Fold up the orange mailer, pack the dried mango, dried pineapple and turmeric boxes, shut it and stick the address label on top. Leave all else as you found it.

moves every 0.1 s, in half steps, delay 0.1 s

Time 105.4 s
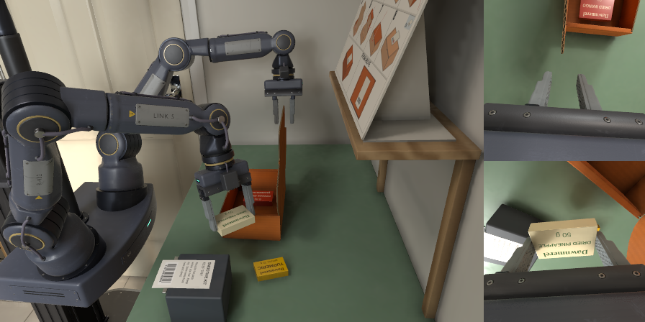C528 R483620417512596477590499544084e416539390 L525602506498598478401501516035e447547521

R526498599500562500500e580532571
R552508576500568500500
R562516566500568500500
R548544543500550500500
R529578522500528500500
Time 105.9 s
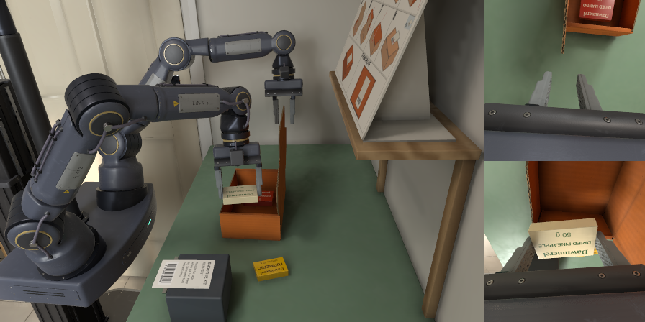C528 R493622440498596474600500491084e435550409 L525602506498598478401501516035e447547521

R514596504
R506594498502502499500
R500576497
R499556498502500499510
R499530498
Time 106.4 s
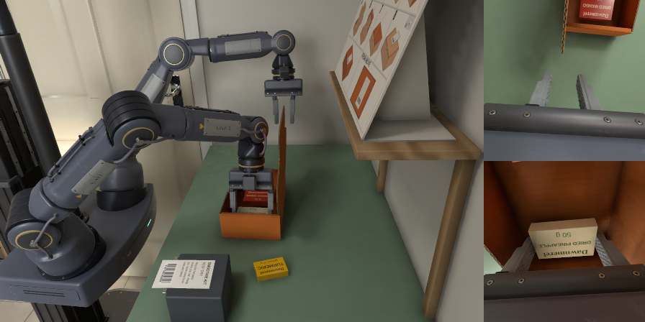C528 R496644441496596474599500483084e442558411 L525602506498598478401501516035e447547521

R499512498
hold
hold
R497476500
R494446500
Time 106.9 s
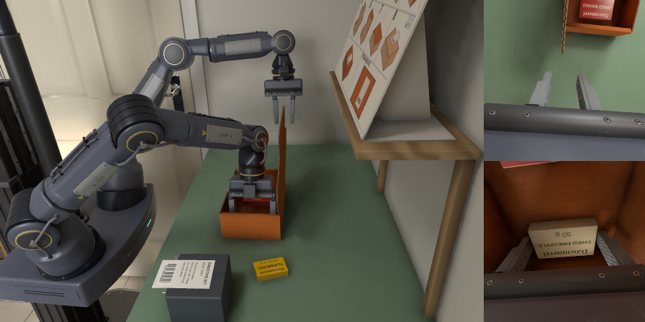C528 R496647441496597474599500483094e442558411 L525602506498598478401501516035e447547521

R494416500
R492398499
R481398484
R465414459503498500500
R446446428506496500500
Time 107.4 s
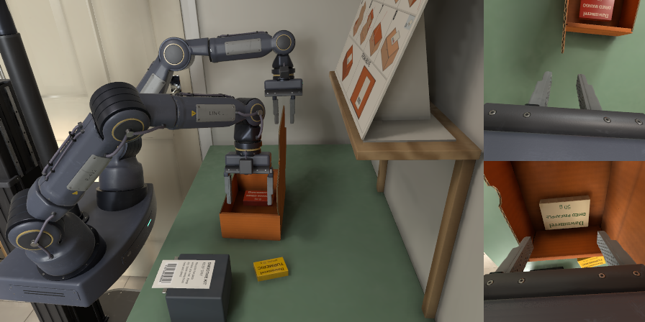C528 R493625439496597475599499483094e433548406 L525602506498598478401501516035e447547521

R434474407506496500500
R436494391511492501500
R452506388518488500500
R496518393530482501500
R543528408538476502500
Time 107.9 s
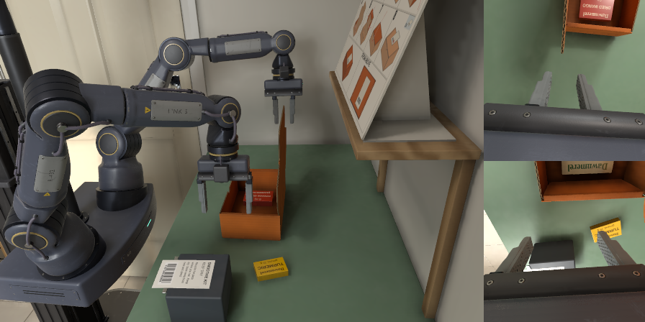C528 R481620418498599483599501490094e417540390 L525602506498598478401501516035e447547521

R584534429541474502500
R600538441543472500500e570580440
R591534456538474499500
R574528466530480498500
R543514482519488497500
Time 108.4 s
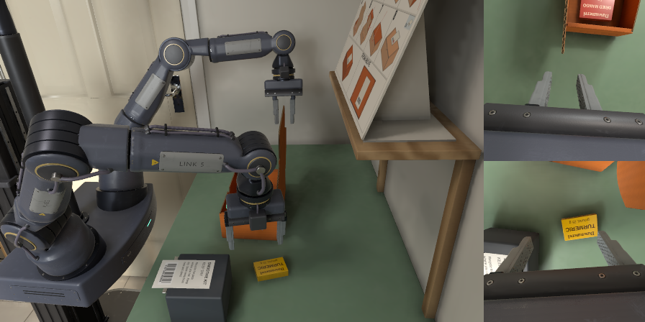C528 R501630398496598520599501514094e429557373 L525602506498598478401501516035e447547522

hold
hold
hold
hold
R500498500
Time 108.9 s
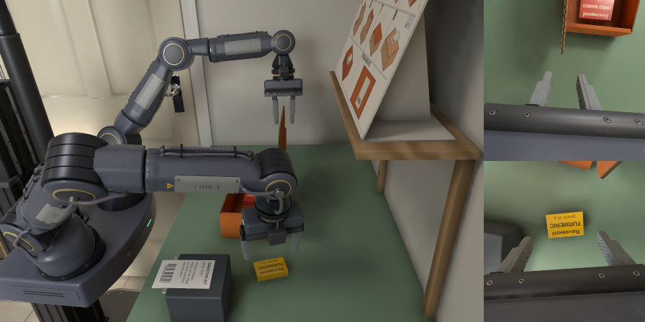C528 R505631397496597525598499518094e431560372 L525602506498598478401501516035e447547521

R500506503
R499526508
R498548513498498501500
R497558515
R497558515500500500484
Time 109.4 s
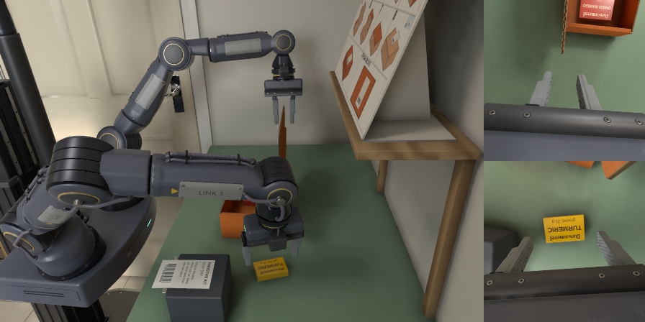C528 R505639399495597525598500518094e433562372 L525602506498598478401501516035e447547521

R496552514
R496540511
R497520508
R497506503
hold
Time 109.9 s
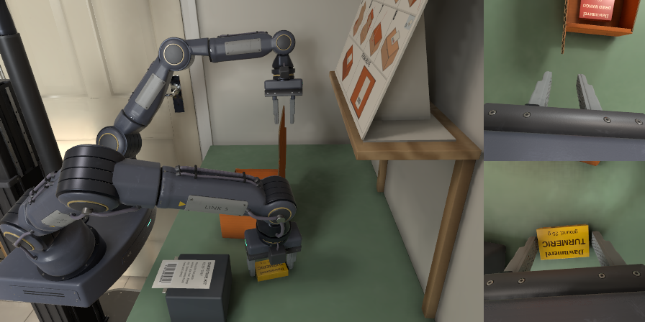C528 R505648402495597525598500518078e435565371 L525602506498598478401501516035e447547521

R499498498500500500489
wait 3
R498498501500500500497
hold
hold
R497468497
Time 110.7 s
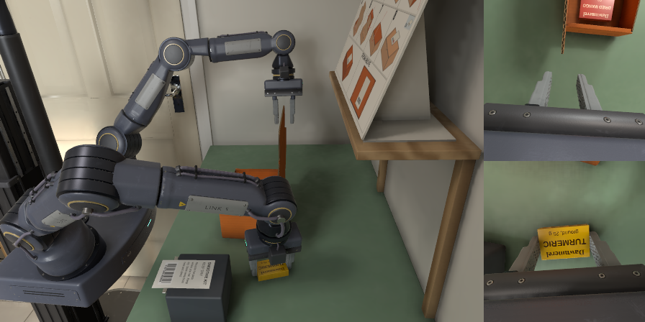C528 R505648401495597525598500518069e435565372 L525602506498598478401501516035e447547521

R495436494502500499500
R486404493502504499500
R470396499500510500500
R441408524500522500500
R415434554500532500500
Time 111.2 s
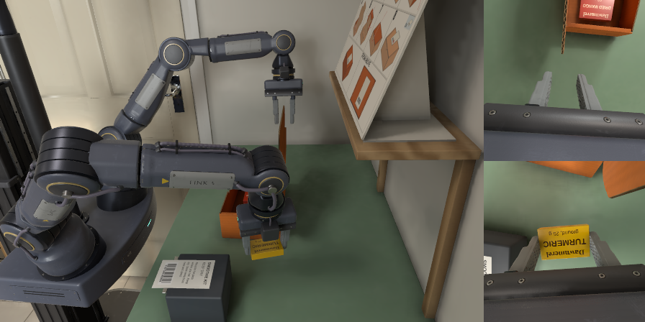C528 R499627402498597526599500510069e425554372 L525602506498598478401501516035e447547521

R417456584500534500500
R438468603500530500500
R476480620501522502500
R510492626501514502500
R533500627
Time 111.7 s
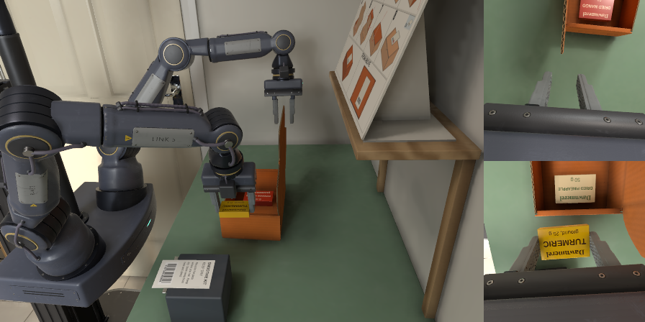C528 R488620428504597526599500487069e417543381 L525602506498598478401501516035e447547521

R540502627500504500500
R540510624500504500500
R538522612500504500500
R527554577
R516584537502502499500
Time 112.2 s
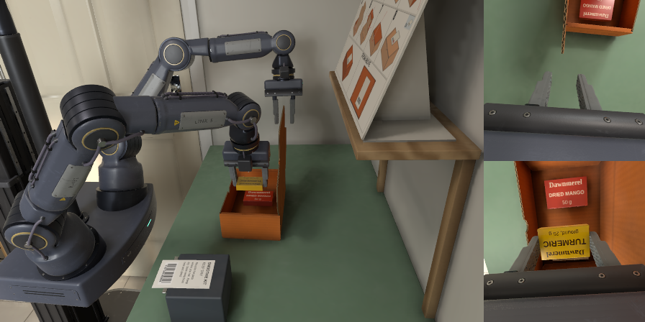C528 R497623456504597525599501484069e431548395 L525602506498598478401501516035e447547521

R507596505
R505590496
R500568497
R499550498500500500510
R499526498
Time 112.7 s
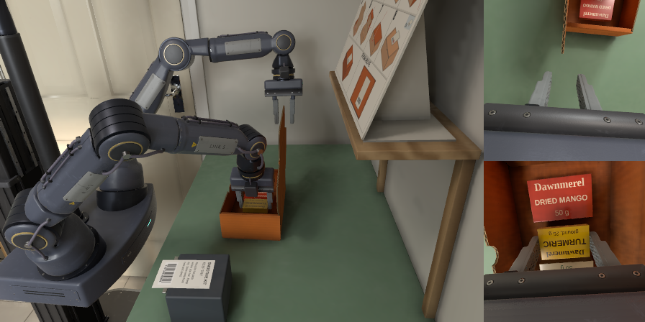C528 R499646458504597526599500484069e440557398 L525602506498598478401501516035e447547521

hold
hold
R497494500 L497496497500498500500
R497470500 L498486494501482502500
R494442500 L497472490501464502500
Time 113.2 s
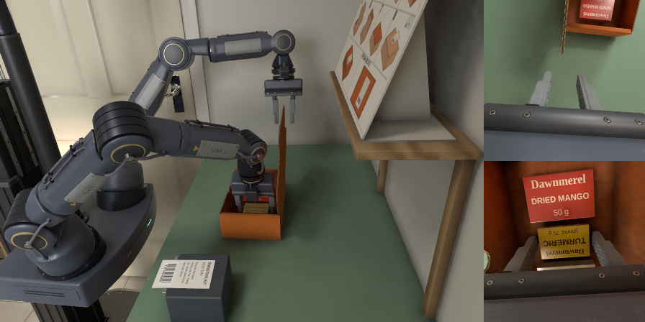C528 R499646458504597526599501483079e441557398 L525602506498598478401501514035e447547521

R494416500 L494458484504450502500
R493404498 L493452482504440502497
R490396485 L494448481504434505500
R483402467500500500497 L494448481504432505500
R474422436 L494450481504434505500
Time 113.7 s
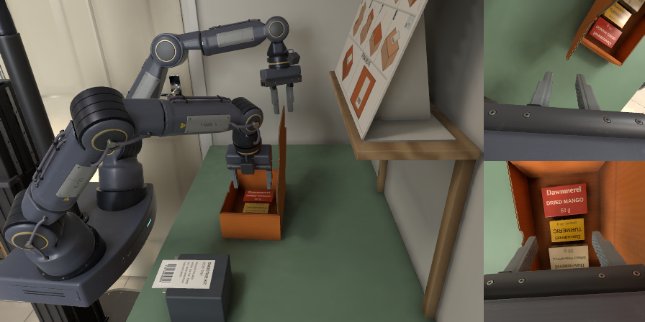C528 R497622455504597526599500483079e431549396 L524590502506598483408499460032e443543517

R466438408 L494448481505432503500
R463452395 L493450482505434503500
R463452392500500500484 L493450482504434505500
R465452391 L493450482504432505500
R473454392498498501483 L493450480504432505500
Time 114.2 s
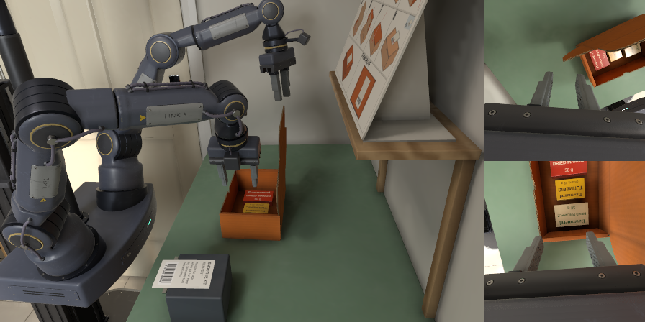C528 R488608430505596526599500483060e414541383 L523577497510599492446499416032e442542510

R504462394 L491456465504436502500
R537470402497500503490 L490468448503446503500
R573484425495500504500 L492486433503464503500
R589494450 L494504429501484502497
R586502471496500501500 L493512427500494500500
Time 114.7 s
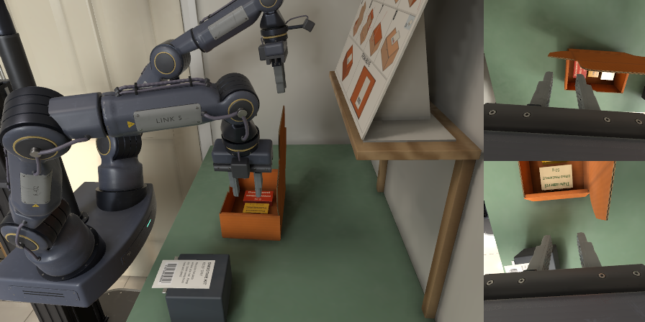C528 R500601408502597524599502484036e421546380 L522571484510599499483501401032e447547499

R567502480 L491512428
R536500493497500500500 L492512433
L493512443
L494506466
hold
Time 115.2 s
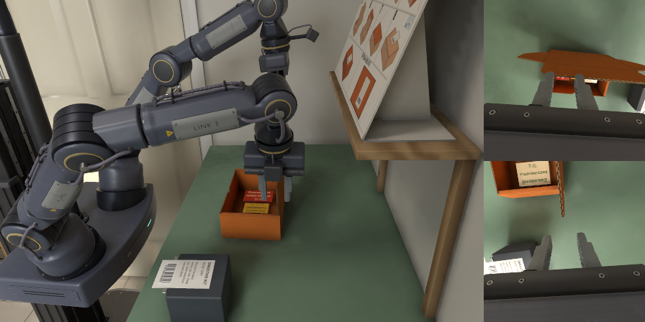C528 R509602405502597522599502484036e430552383 L520574468510599499484501401029e448550491

hold
hold
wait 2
L497500503
L495500504
hold
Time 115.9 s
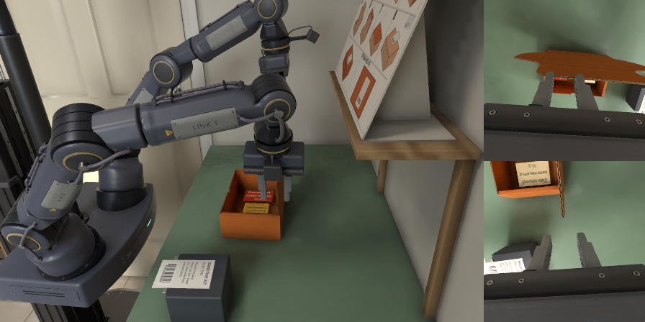C528 R509602405502597522599502484036e430552383 L521574468510599499484500401029e448550491

L497498503
hold
L498502501
L496508501
L496514501499500498500
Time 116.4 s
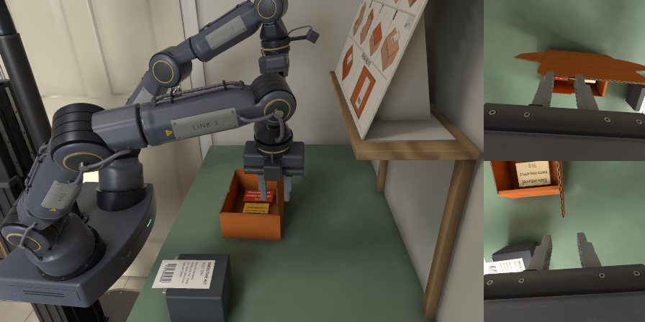C528 R509602405502597522599502484036e430552383 L521574468510599499484500401029e447549491

L496516501
L494514502
L485508505e476482500
L475510505500500497500e461472504
L468512506e455466512
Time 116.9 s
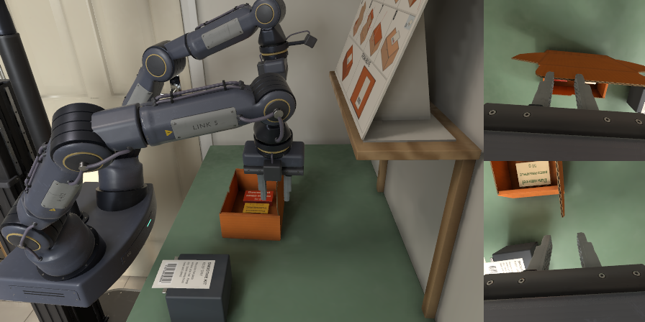C528 R509602405502597522599502484036e430552383 L519577468511599498484500401029e442545493

L464514507499500498500e453466519
L463518506500500497500
L461524507499500496500
L458532507499500493500
L460542508499500493500
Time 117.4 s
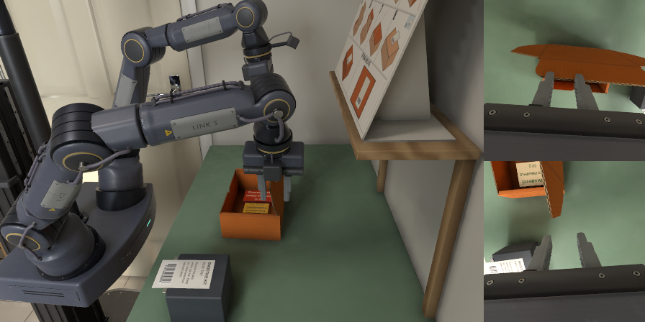C528 R509602405502597522599502484036e431552383 L509578470517599497484500401029e426534499

L464552507498500491500
L470556505497500490500
R498498501 L477556504498500489500
L484556503499500490500
L496558501499500493500
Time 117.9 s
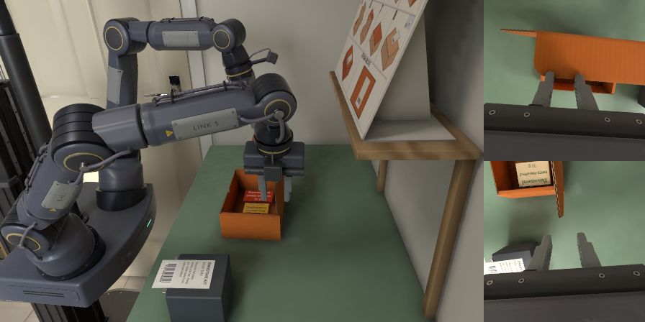C528 R509602405502597522599502484036e431553383 L502588471525597496484500401029e416530506

L504558499498500494500
L514552498498500494500
L519542497500500494500
L523534496
L519522497
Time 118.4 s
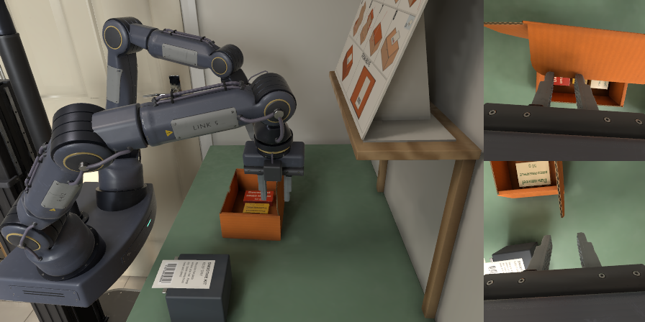C528 R509602405502597522599502484036e430552383 L504602471530595495484500401029e417530506

L500488503
L478452511
L472416526500502503500
L481406542500508506500
L499428548501528507500
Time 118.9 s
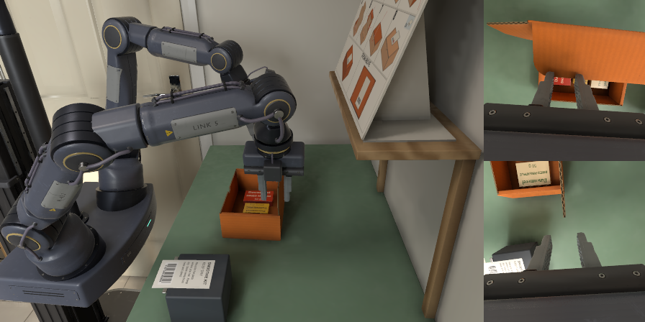C528 R509602405502597522599502484036e430552383 L503596472530595495484500401029e415529508

L513466546502548506500
L522492541503562503500
L524500537501564502504
L523502536501566502500
L523504536503566503500
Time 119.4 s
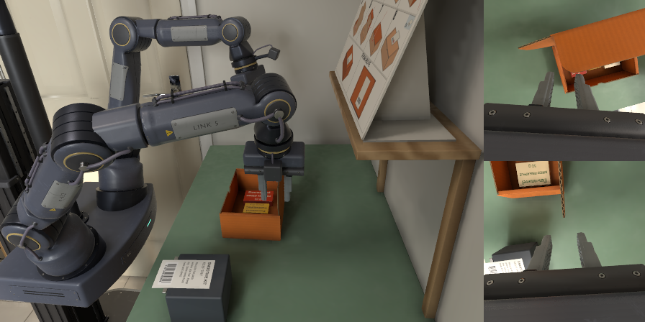C528 R509602405502597522599502484036e430552383 L507587485521597485441500419029e421531516

L523504536503566503500
L523504539501566502500
L523504539500566503500e551526498
L523504539500566503500
L521504537501566502500
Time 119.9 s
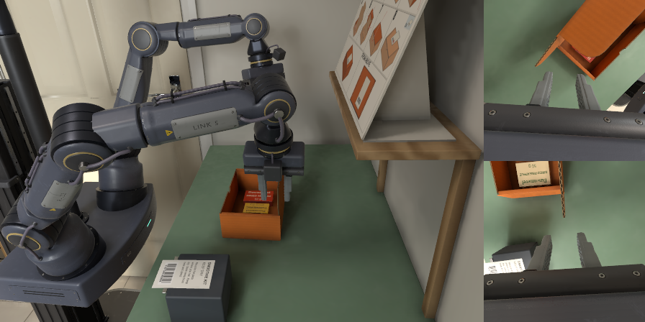C528 R509602405502597522599502484036e430552383 L514588494507597478406498465033e433537517

L524508540501564502503
L532528541501558502500
L539550540501548502500
L540564531501530502500
L533560520
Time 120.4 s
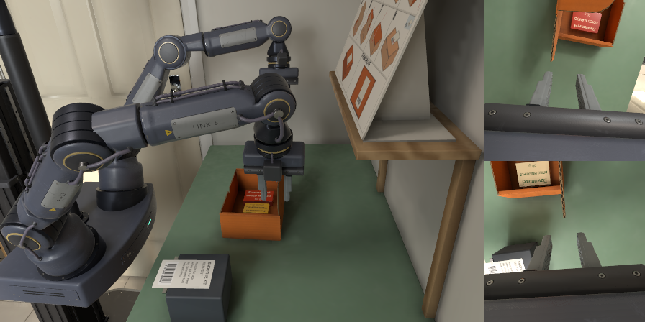C528 R509602405502597522599502484036e430552383 L521594503494597478401496511036e447546518

L518536508
L505512503
hold
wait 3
L497498497
L497496497
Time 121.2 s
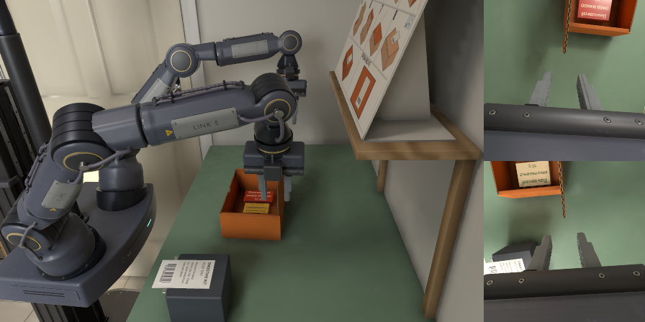C528 R509602405502597522599502484036e430552383 L526602506493597479401496516036e452551519

hold
L497498500
hold
hold
R501502510 L497502487499500498500
R504506523 L495506475499502498500
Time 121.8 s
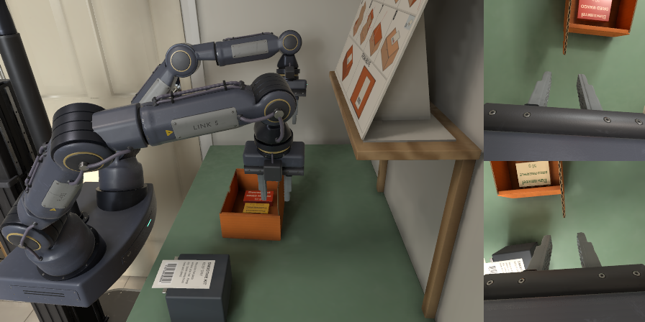C528 R509602406502597522599502484036e430552383 L526602505493597479401496516036e452551518

R505508530501500502500 L493508467499502498500
R505508533503498500500 L493508467499502498500
R505508530503498500500 L494508468
R505506527503498500494 L494506471499502498494
R503504516500500500500 L496504483
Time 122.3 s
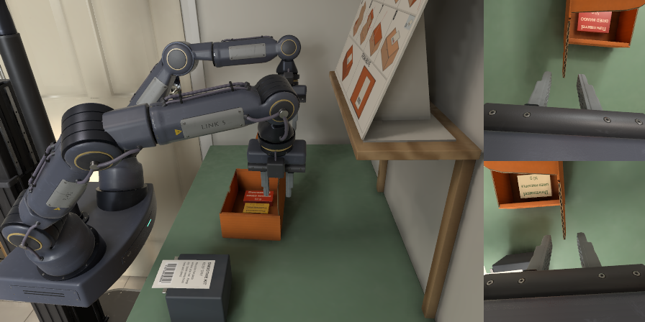C528 R511604413501597524599503485036e433554386 L525605497494597478402498518036e450549516

hold
R497498500500500500494 L497498500500500500494
hold
R497500500500500500494 L497498500500500500494
hold
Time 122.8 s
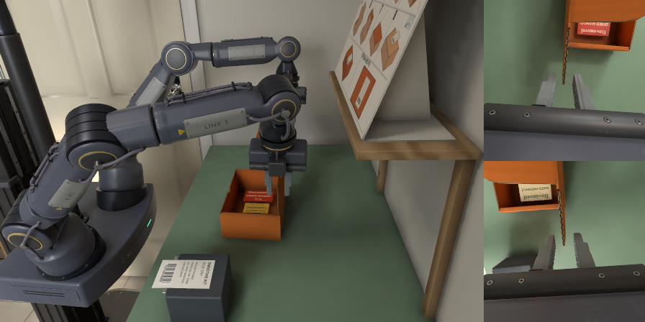C528 R511605414501597524599503485020e434554386 L525605496494597478402498518018e450549516

R497498500500500500494 L497498500500500500494
hold
R497498500500500500495 L497500500500500500496
hold
R497500500500500500497 L498498501499500498497
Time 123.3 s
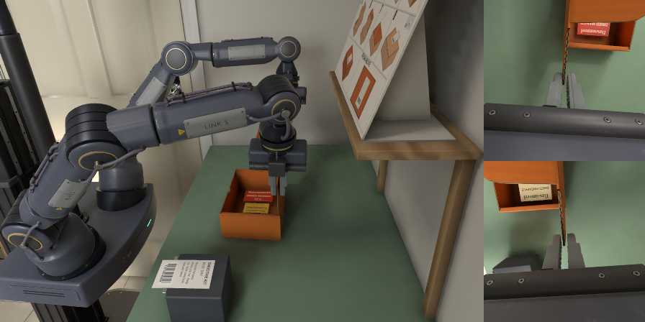C528 R511605414501597524599503485009e434554386 L525605496493597478402498518007e450549516

hold
R497498500500500500497
hold
L497498500500500500497
R497500500500500500504
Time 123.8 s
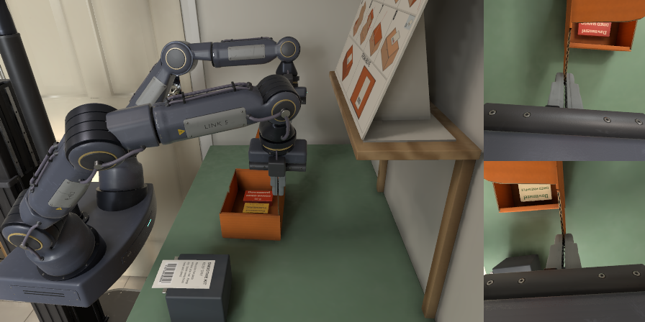C528 R511605414501597524599503485002e434554386 L525605496494597477402498518002e450549516

hold
L497498500500500500504
hold
R496498501500502500500 L496498501500498500500
R487500503500518497500e481488487 L486498502500484497500
R474500506499534493500e458470481 L474498501498466494500
R464500510499548490500 L463498500498450491500
R459502514499558490500 L456500498497440490500
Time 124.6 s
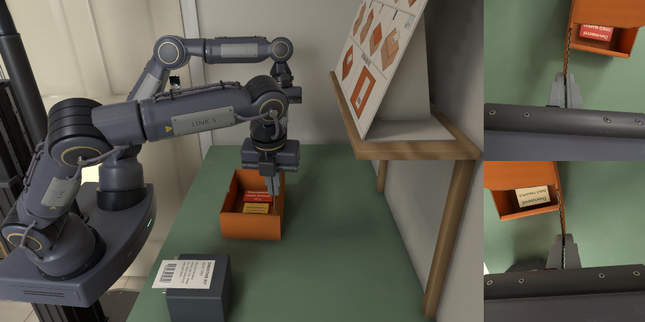C528 R507605415510597522594498465002e425548383 L521605496502597476400502497002e441542518

R459502519499564490500 L455502494495438488500
R460504524502564490500 L455502491494436490500
R464506526504564489500 L457504487492436491500e429466506
R467506529505564490500 L460504484492436491500
R474504531505564493500 L465504480492436494500
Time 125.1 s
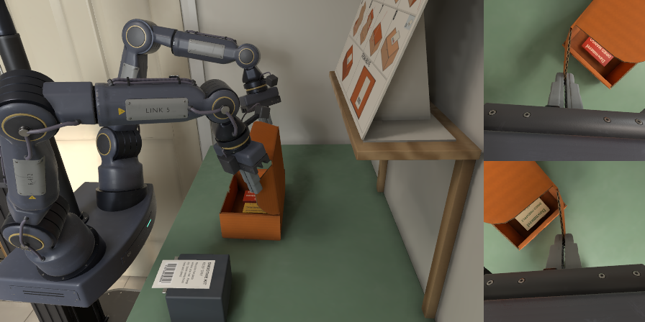C528 R498606421530595513559492420002e408537386 L510606494524595479418509444002e421532521

R480502533506564498500 L471502475492436499500
R486502533507564499500 L477500473491436502500
R490500535510566499500 L478500469491436502500
R493500535510564499500 L483498467491436502500
R497500534509562498500 L485498468493438501500
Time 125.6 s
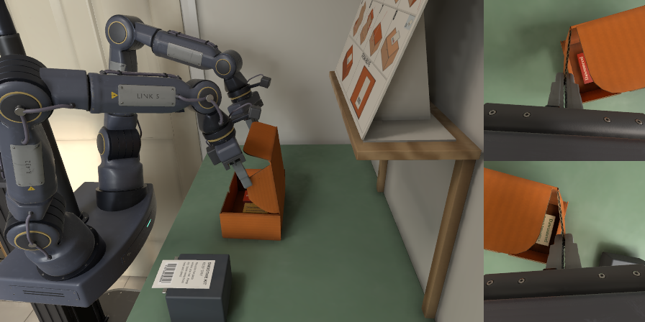C528 R495607429535594499505497400002e406534394 L504607487534594490462503407002e413529518

R493504529506550492500 L485502473492450494500
R490510525503538485500 L483508480491462487500
R482518516499522474500 L477516491490478477500
R474524509497510466500 L473524499493492467500
R470530505493500461500 L471528506494500463500e452494518
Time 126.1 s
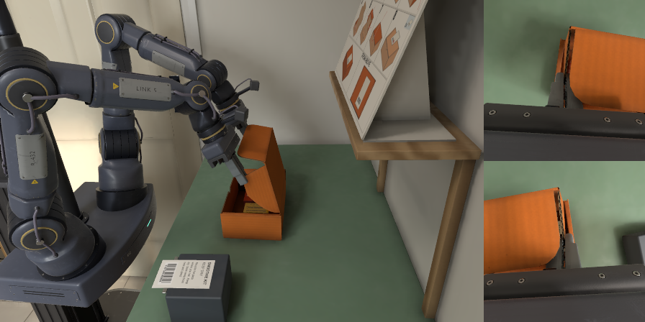C528 R492610434550586489476502403002e402531400 L500610484550586494491499400002e406527518

R471534503493500458500 L473534505495500460500
R476534502493500461500 L476536502493500461500
R479530503495500467516 L479532500494500468500
R487518503497500479500 L484518500496500480500
hold
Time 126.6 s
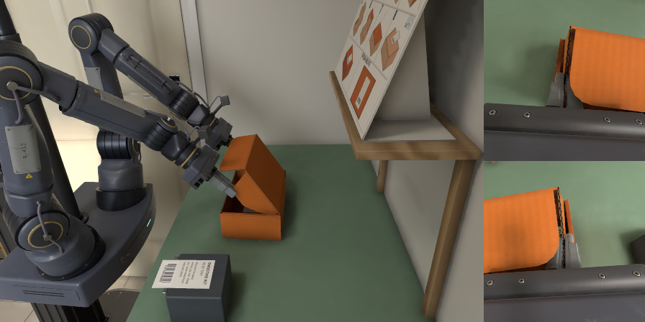C528 R486618435573567486478504403002e396529404 L495618484573567490489496401002e395526505

R498500501
hold
L498500501
R497498500
R482492489497494500500
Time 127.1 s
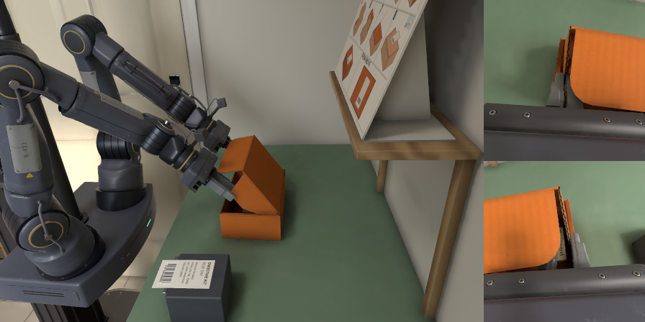C528 R486618435574566486478504403019e396529406 L494618484574566489489496401002e393527498

R462484474494488502500
R463464463499488511500
R480442462511492522500
R500428469522492531496
R508426482526492536500e481510453
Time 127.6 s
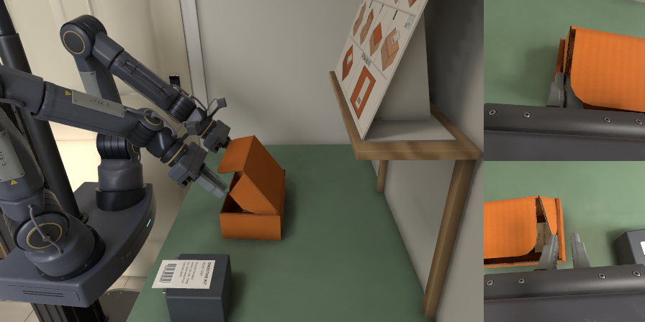C528 R481608427565576495485507401018e384529391 L494618484574566490489496401002e393527498

R513426494527490538494e507508471
R518432508529488543500
R528434529534486550500
R538458560536486551496
R548486590537488550500
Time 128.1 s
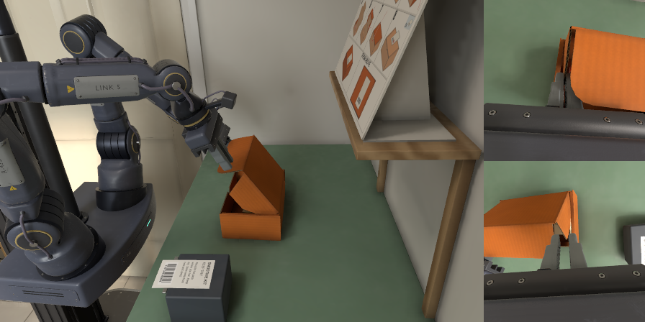C528 R487591431530592524487528405007e397531390 L494618484574566490489497401002e393527498

R544514591529490541497
R531530571520492530500
R515524539511496516500
R504512517
R500502503
